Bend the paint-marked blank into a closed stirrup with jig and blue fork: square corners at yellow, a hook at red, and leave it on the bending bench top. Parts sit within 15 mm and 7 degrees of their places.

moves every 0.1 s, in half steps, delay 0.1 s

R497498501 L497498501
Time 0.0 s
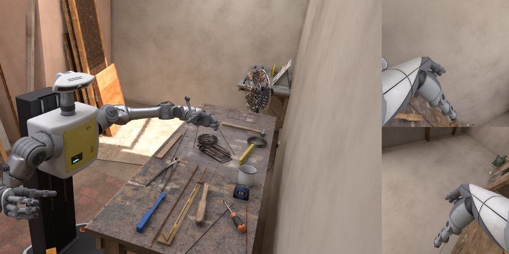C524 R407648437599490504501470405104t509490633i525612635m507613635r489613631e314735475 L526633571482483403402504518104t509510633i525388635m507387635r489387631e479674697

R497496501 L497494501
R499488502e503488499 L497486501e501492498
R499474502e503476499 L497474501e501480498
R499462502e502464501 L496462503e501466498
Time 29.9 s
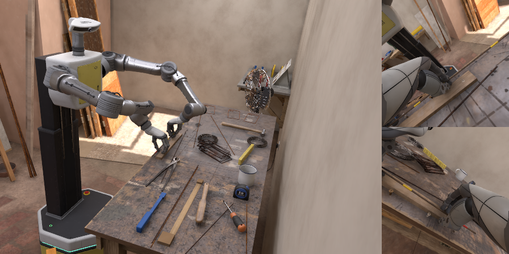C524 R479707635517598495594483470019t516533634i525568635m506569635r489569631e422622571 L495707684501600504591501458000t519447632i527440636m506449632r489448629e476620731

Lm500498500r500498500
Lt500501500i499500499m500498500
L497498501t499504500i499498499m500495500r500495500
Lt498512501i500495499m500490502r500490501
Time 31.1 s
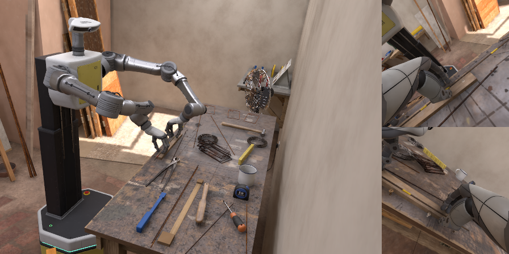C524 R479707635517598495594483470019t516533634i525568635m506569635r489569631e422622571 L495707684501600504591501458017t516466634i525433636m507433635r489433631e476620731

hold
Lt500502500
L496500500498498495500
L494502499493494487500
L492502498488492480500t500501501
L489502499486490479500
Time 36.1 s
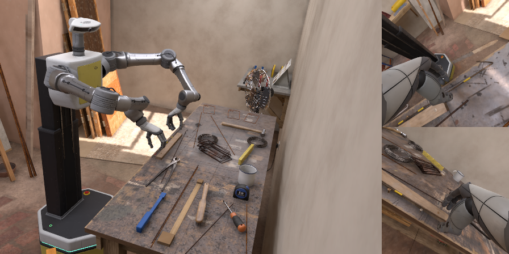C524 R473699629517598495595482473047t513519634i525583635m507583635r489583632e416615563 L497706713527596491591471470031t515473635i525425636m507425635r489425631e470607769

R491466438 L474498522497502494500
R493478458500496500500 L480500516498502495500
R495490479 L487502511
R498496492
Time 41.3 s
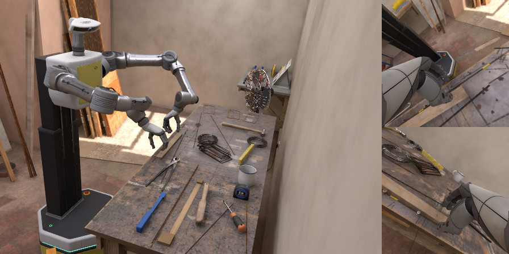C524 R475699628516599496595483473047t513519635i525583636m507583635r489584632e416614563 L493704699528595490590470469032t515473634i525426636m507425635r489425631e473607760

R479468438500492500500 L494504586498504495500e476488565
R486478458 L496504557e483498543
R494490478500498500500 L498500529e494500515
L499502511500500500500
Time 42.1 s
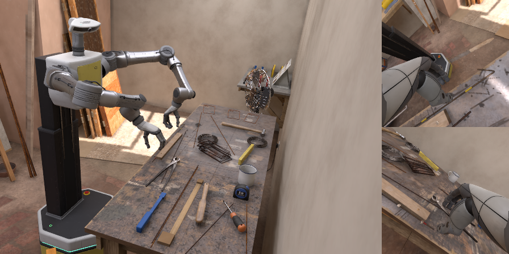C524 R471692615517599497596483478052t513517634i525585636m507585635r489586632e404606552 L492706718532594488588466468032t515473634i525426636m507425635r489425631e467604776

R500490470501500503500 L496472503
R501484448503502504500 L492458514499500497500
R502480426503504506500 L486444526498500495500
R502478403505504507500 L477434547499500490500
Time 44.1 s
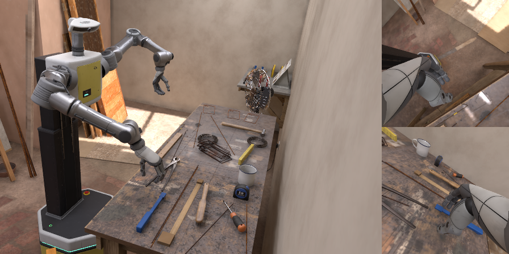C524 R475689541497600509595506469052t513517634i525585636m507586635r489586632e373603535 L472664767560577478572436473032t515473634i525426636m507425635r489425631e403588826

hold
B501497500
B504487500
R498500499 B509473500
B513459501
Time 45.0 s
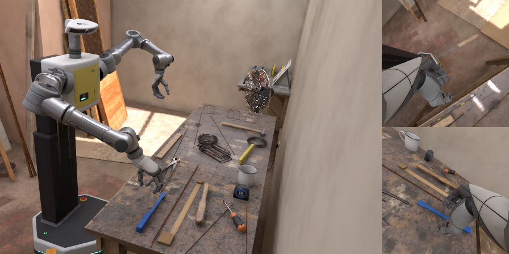C524 R476689519497600508595506469052t513517634i525585636m507586635r489586632e372603513 L473665745560577478572436473032t515473634i525426636m507425635r489425631e403588804

B516449500
B512459499
B507473498
R507496517499500502500 B503488497
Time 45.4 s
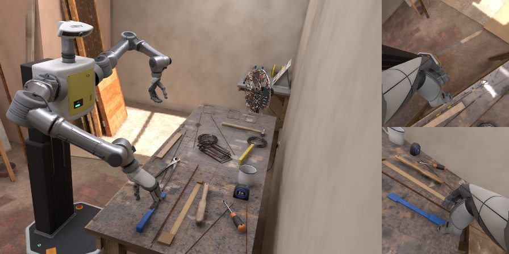C524 R475689496498600509595505469052t513517634i525585636m507586635r489586632e372602491 L470663721561577479572436473032t515473634i525426636m507425635r489425631e400588783

hold
R505488528
hold
hold
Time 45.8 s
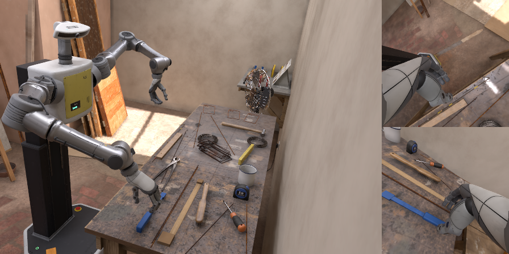C524 R476688494497600509595506469052t513517634i525585636m507586635r489586632e372601488 L472664721560577478572436474032t515473634i525426636m507425635r489425631e399588780

L498496487501500498500
hold
hold
hold
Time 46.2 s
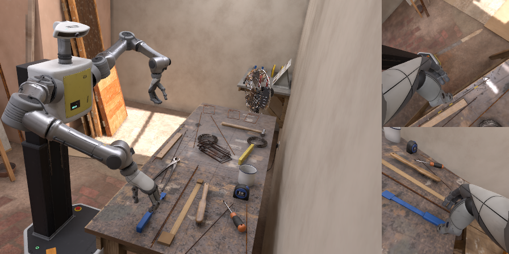C524 R475689493497600509595506469052t513517634i525585636m507586635r489586632e372601488 L471663719561577479572436473032t515473634i525426636m507425635r489425631e400588780

hold
hold
R499510506t501505500i500496500m500496500r500496500
R502526508t501506499i500497499m500499499r500495500
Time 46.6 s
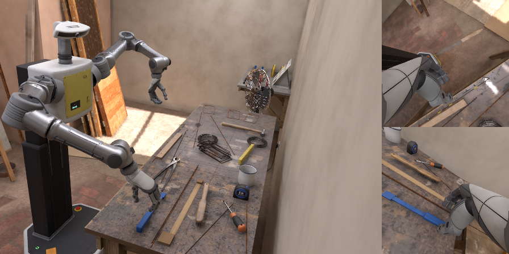C524 R475688494497600509595506469052t513517634i525585636m507586635r489586632e372601488 L471664720561576478572436474032t515473634i525426636m507425635r489425631e399588780

R504540514t501516497i499492499m500496499
R506548519498498499500t500501500i500498500m500497500
R505548521t500505499i500497500m500498500
R505548521t499494501i500502500m500499500
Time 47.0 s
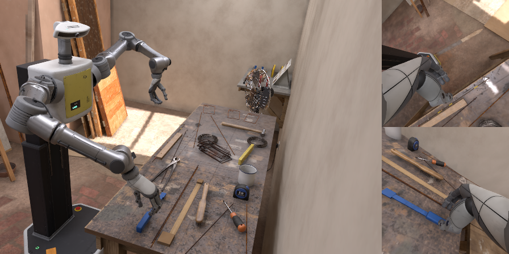C524 R476696495497600509595506469036t515528633i524579635m507581635r489581632e376604489 L471664719561577478572436474032t515473634i525426636m507425635r489425631e400588780

R501542514i500501500 L498502504
R500538509t499495501
R497534505
R495532504
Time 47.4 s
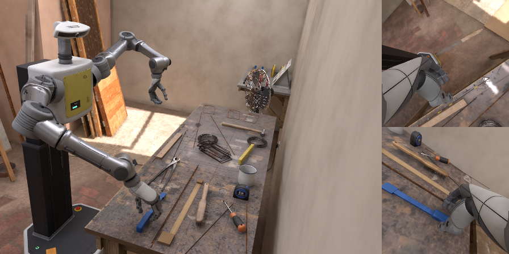C524 R478705497497600508595505470042t514522634i525580635m507581635r489581632e379609490 L471664720561577478572436474032t515473634i525426636m507425635r489425631e400588780

R496524507
R496518507
hold
R497502505
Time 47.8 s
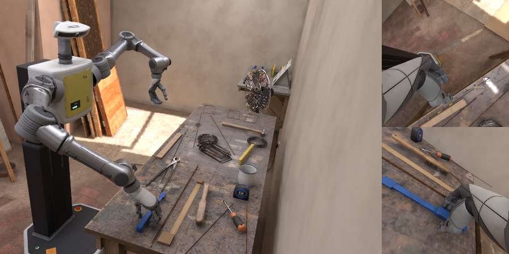C524 R477710497497600508595505470043t514521634i525580635m507581635r489581632e381612490 L471664719561577478572436474032t515473634i525426636m507425635r489425631e400588780

Rm500500501
hold
Rt500503500i500499500r500498500
Rt501506500i500496500m500496500r500494500
Ri500496500
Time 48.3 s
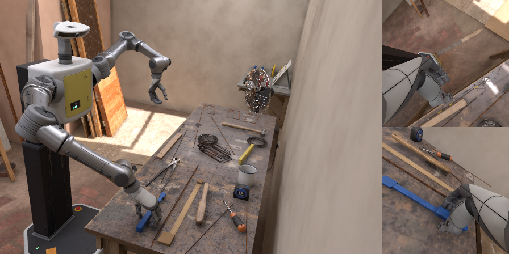C524 R478710497497600508595505469040t514523634i525579635m507580635r489580632e381612490 L471664719561577478572436474032t515473634i525426636m507425635r489425631e400588780

Rt501505500i500496500m500496500r500494500
Rt501504500i500496500m500496500r500494500
Rt501504500i500496500m500496500r500494500
Rt501504500i500496500m500496500r500494500
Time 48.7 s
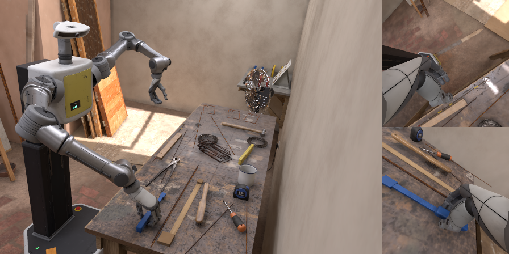C524 R478711497497600508595505470029t515529634i525574635m507574635r489571632e381612490 L471664719561577478572436474032t515473634i525426636m507425635r489425631e400588780

Rt501504500i500496500m500496501r500494500
Rt500499500i500496500m500496501r500494500
Ri500496500m500496500r500499499
Ri500496500m500495500r500500499
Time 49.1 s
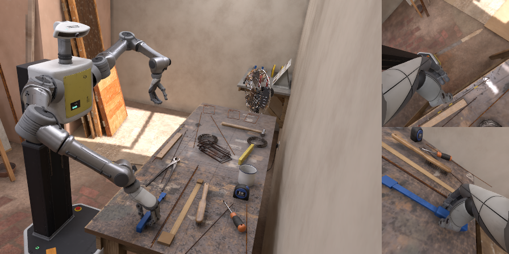C524 R478710497497600508595505470024t515529635i525569635m507569635r489566632e381612490 L471664719561577478572436474032t515473634i525426636m507425635r489425631e400588780

Ri500496500m500495500
Ri500501500m500498500
Rt501510498i500497499r500499500
Rt502519495i499493497m500498498r500498499
Rt502524493i499489496m500495498r500497499
Rt502522493i498489496
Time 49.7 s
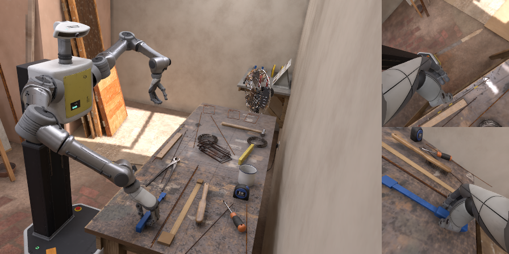C524 R477711497497600508595505470020t515530634i525566635m507567635r489567631e381612490 L471664719561577478572436474032t515473634i525426636m507425635r489425631e400588780

R497496505t502521494m499494498
R497492505t502521493i498488496
R497482505t502521493
R497470505t502521493r500497499
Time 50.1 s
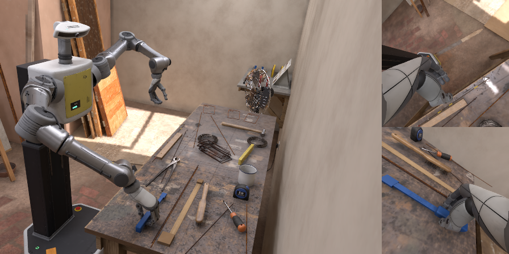C524 R477710497497600508595505470019t515531634i524566635m506567635r489566631e381612490 L471664719561577478572436474032t515473634i525426636m507425635r489425631e400588780

R496452507t501520494
R498438508t501520494e496480500
R499422506t501520494e496476500
R497422505t501520494e489478499
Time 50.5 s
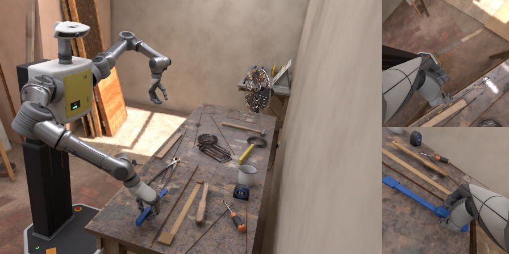C524 R477702497497600508595505469019t515532634i524567635m506567635r489566631e378607490 L471664719561577478572436474032t515473634i525426636m507425635r489425631e399588780

R497434505t501521493e496488500
R497452505t501521493e502496501
R500474504t501520493e508504502
Rt501520494
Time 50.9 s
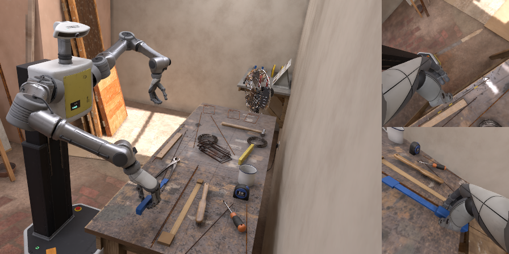C524 R477689497497600508595505469019t515532634i524567635m506567635r489566631e375601489 L471664720561577478572436474032t515473634i525426636m507425635r489425631e399588780

Rt500520494
Rt500520494
Rt500520493
Rt500521493
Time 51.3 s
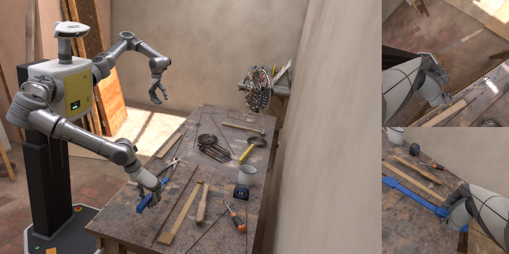C524 R478688497497600508595505469019t515531634i524567635m506567635r489566631e375600489 L471664719561577478572436474032t515473634i525426636m507425635r489425631e400588780

R496498507t500520493m500494497
Rt500520494
Rt500520494
Rt500520494
Rt500520494i499488496
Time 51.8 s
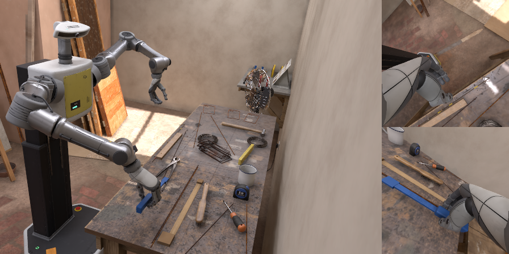C524 R477688497497600508595505469019t515531634i524567635m506566635r489566631e375600489 L471664719561577478572436474032t515473634i525426636m507425635r489425631e400588780

Rt500521494
Rt499521494 B499503500
Rt499521494 B496513499
Rt499521493 B492526499
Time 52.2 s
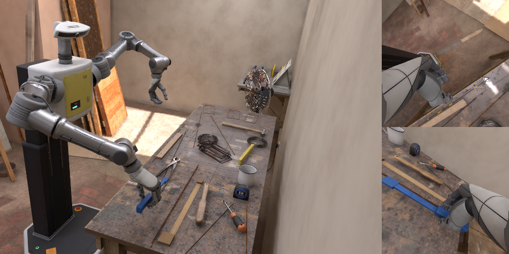C524 R478689498497600508595505470019t515531634i525566635m506566635r489566631e375600490 L471664720561577479572436474032t515473634i525426636m507425635r489425631e400588780

Rt499521493 B487540499
Rt499521493 B483552499
R489496503t499520493 B480559498
Rt499520494 B480562498
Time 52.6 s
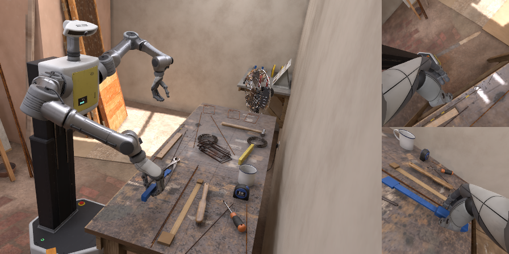C524 R479688518496600508595506469019t515531634i525567635m506567635r489566631e374600504 L473665740560577478572436474032t515473634i525426636m507425635r489425631e400588795

Rt499520494 B481559500
Rt499520494 B483553500
Rt499521493 B487544501
Rt499521493r500498500 B491533501
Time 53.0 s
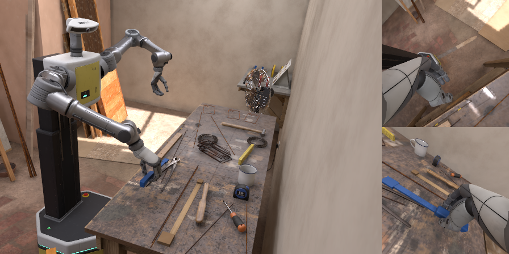C524 R474688539498600508595505469019t515531634i525566635m506566635r489566631e373601529 L470663761561576478571435473032t515473634i525426636m507425635r489425631e403588820

Rt498521493 B495519501
Rt498520494
Rt498520494r500497499
Rt498520494
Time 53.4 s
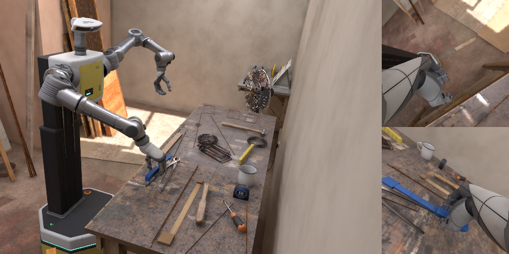C524 R478688548497600508595506469019t515531634i525566635m506567635r489566631e376602539 L473665770560577478572436474032t515473634i525426636m507425635r489425631e405588829

Rt498520493
Rt498521493
Rt498521493
Rt498520494
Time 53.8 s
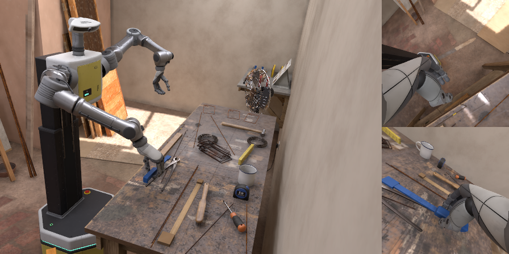C524 R477688547497600508595505469019t515531634i525566635m506566635r489566631e376602539 L472664769560577478572436473032t515473634i525426636m507425635r489425631e404588829

Rt498520494
Rt498520494
Rt497520493m500494498
R496496503t497520493
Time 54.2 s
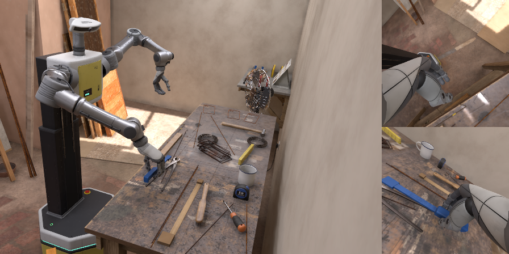C524 R477688547497600508595505469019t515531634i525566635m506566635r489566631e376602539 L472664769560577478572436473032t515473634i525426636m507425635r489425631e404588829

R492496511t497520493
R483496523t497520494
R470498538t497520494
R459500550t497520494
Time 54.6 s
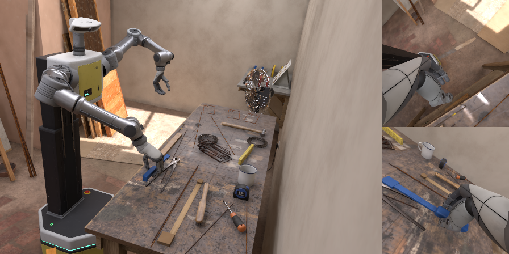C524 R475688550497600508595505469019t515531634i525566635m506566635r489566631e375601539 L473664769560577478572436473032t515473634i525426636m507425635r489425631e404588829

R449508565t497520494
R446516575t497521494
R448528570t497521494
R456534560502500501500t497521494
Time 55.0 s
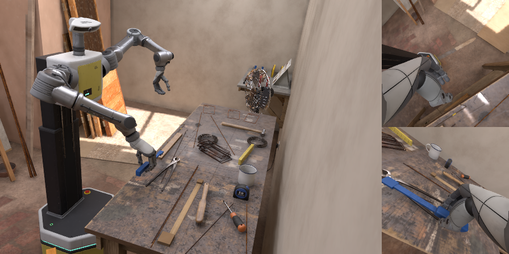C524 R465691563498600508595504469019t515531634i525566635m506566635r489566631e372598538 L472664769560577478572436473032t515473634i525426636m507425635r489425631e404588829

R468536542t497521493
R478532527t497521493
R488524514t497521493
R493516505t496520493
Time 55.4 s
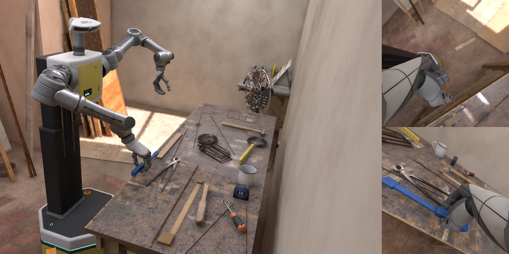C524 R460699571497600508595505469019t515531634i525566635m506566635r489566631e372600538 L473664769560577478572436473032t515473634i525426636m507425635r489425631e404588829

R497506501t496520493
Rt496520494 L498500499
R497498501t496520494 L506508497501500503500
Rt496520494 L518520492502500508500
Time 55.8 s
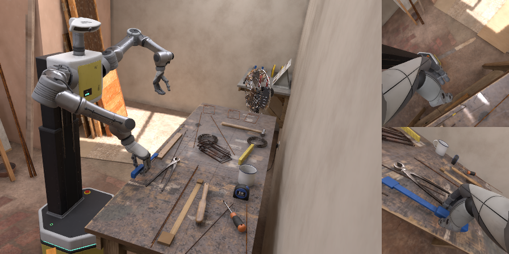C524 R460700571497600508595505469019t515531634i525566635m506566635r489566631e373601538 L473664769560577478572436473032t515473634i525426636m507425635r489425631e404588829

Rt496521494 L535540482506500515500
Rt496521494 L551558473509500521500
Rt496521493 L568576467510500528500
Rt496520493 L577586462512500532500
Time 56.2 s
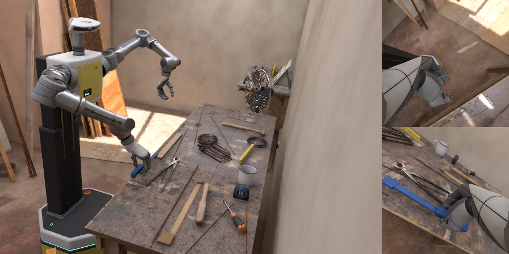C524 R460700571497600508595505469019t515531634i525566635m506566635r489566631e373602538 L481674765550584482579446471032t515473634i525426636m507425635r489425631e419588823

Rt496520493 L581594460514500533500
Rt496520493 L582592458512500532500e639552387
Rt496520494 L573584462512500529500
Rt495520494 L563570468510500524500
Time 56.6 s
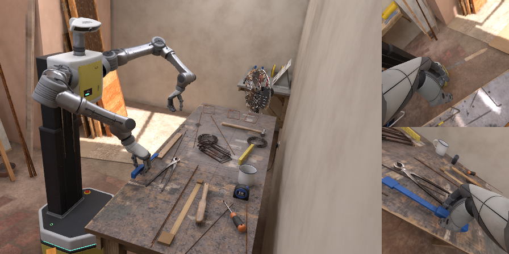C524 R460701571497600508595505469019t515531634i525566635m506566635r489566631e373601538 L497694757528595489590470467032t515473634i525426636m507425635r489425631e449596804

Rt495520494 L544552478507500517500
Rt495520494 L528532486504500509500
Rt495521494 L513514493503500504500
Rt495521493
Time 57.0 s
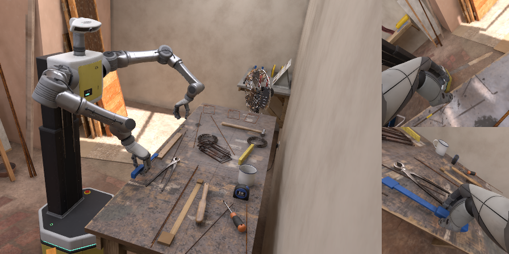C524 R460701571497600508595505469019t515531634i525566635m506566635r489566631e373601538 L506704753516599494593483466032t515473634i525426636m507425635r489425631e463606789

Rt495521493
Rt495520493
Rt495520493
Rt495520494
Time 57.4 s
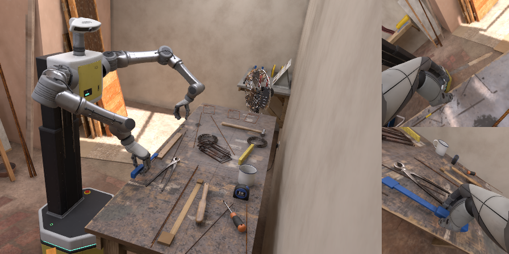C524 R460700571497600508595505469019t515531634i525566635m506566635r489566631e373601538 L506704753516599494593483466032t515473634i525426636m507425635r489425631e463607787

R498496499t495520494
R500496500t495520494 L499496502
Rt495520494
Rt494520494
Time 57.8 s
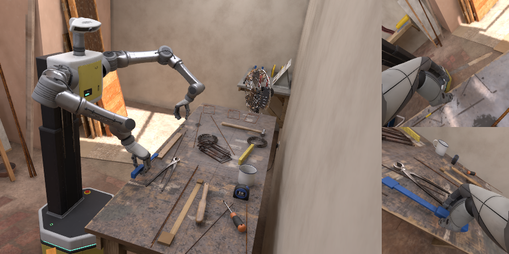C524 R460700571497600508595505469019t515531634i525566635m506566635r489566631e373601538 L506704753516599494592483466032t515473634i525426636m507425635r489425631e463607787

Rt494520493
Rt494520493
R497500501t494520494
R494506503t494520494r500497499e510502503
R492514507503498499500t494520494e508504502
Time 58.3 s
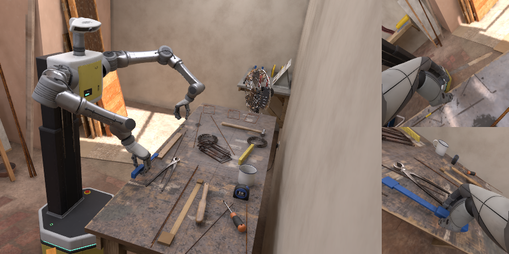C524 R460701571497600508595505469019t515531634i525566635m506566635r489566631e373601538 L506704753516599494592483466032t515473634i525426636m507425635r489425631e463607787

R493520510504496497500t494520494
R492524511504496497500t494521493
R490524510504498497500t494521493 L497498501
R491522509503498499500t494521493
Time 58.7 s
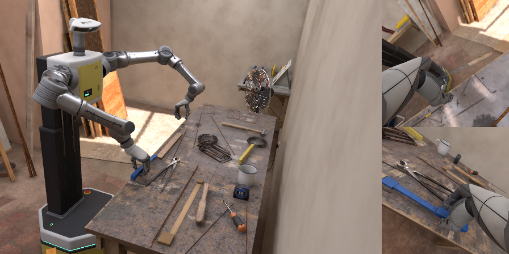C524 R459705572498599510595505471019t515531634i525566635m506566635r489566631e374603538 L506704753516599494592483466032t515473634i525426636m507425635r489425631e463607787

R494518506503498499500t494520494
R495516504t494520494
R495512502t494520494
R495506502t493520494
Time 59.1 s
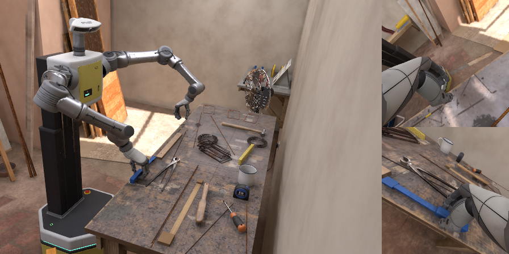C524 R458710574498599512596505472019t515531634i525566635m506566635r489566631e374606538 L506704753516599494592483466032t515473634i525426636m507425635r489425631e463607788

R494502503t493520493
R494500503t493521493
Rt493521493
Rt493520493
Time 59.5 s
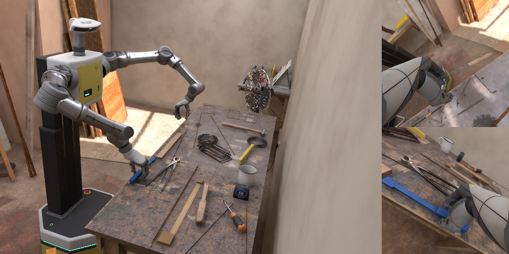C524 R457711574499599512596505472019t515531634i525566635m506566635r489565631e374607538 L506704753516599494592483466032t515473634i525426636m507425635r489425631e463607788

Rt493520493
Rt493520494
Rt495530489i498483494m500492497r500496499
Rt496535486i498480492m500491496
R495500502500502500500t496536485m500490496r500495498
R492498502500504500500t496536485
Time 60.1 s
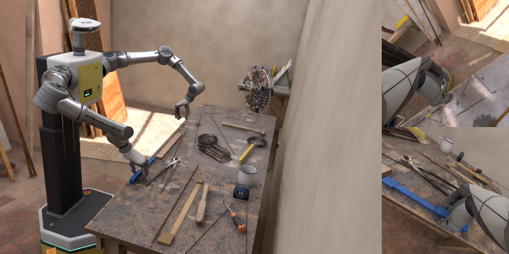C524 R457711574498599512596505472018t515531634i525565635m507566634r489565631e374607538 L506704753516599494592483466032t515473634i525426636m507425635r489425631e463607787

R485498506500508500500t496536485
R476500510500512500500t496536485
R467500514502518501500t496536485
R461500517502522501500t496536485
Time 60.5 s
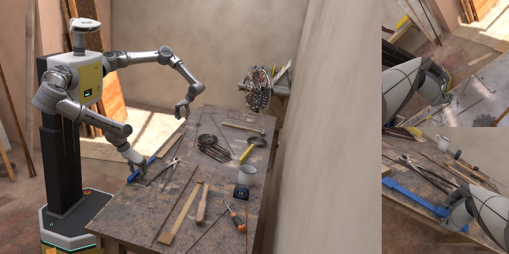C524 R454711575499599512594505465018t515531634i526565635m507566634r489565631e373608537 L506704753516599494592483466032t515473634i525426636m507425635r489425631e463607787

R456500522500526500500t496536485
R446502532502530501500t504535484r500494498
R432504545503536504500t504533486r500492497
R422508555504540505500t503530486i495474490r500490497
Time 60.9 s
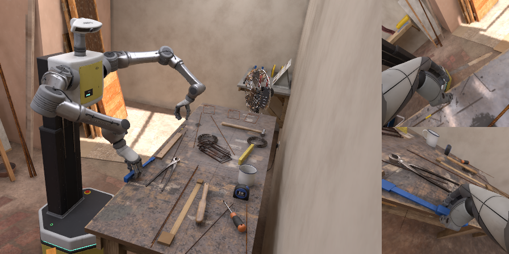C524 R449710577504599511585503448018t517539632i527572637m508574637r489576633e370610536 L507705753516599494593483466032t515473634i525426636m507425635r489425631e463607788

R422510564504540505500t503528487r500490497
R429510568504542505500t503528486e547538514
R436510572504542505500t503527487r500490497
R440510577504542505500t503527487r499490497
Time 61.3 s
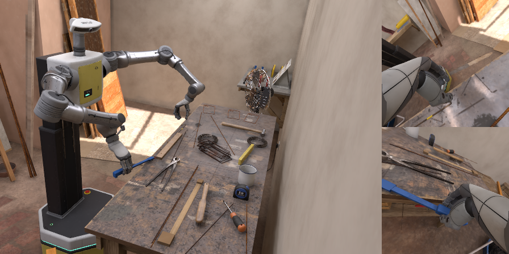C524 R437711586508599509567502426018t517541632i527574637m508576637r489578633e374615537 L506704753516599494592483466032t515473634i525426636m507425635r489425631e463606788

R444508581506540506500t503527487r499490497
R450506587506540506500t502526487r499491497
R457504588504542505500t502526487
R462502591504542505500t502526487r500492498e593558564
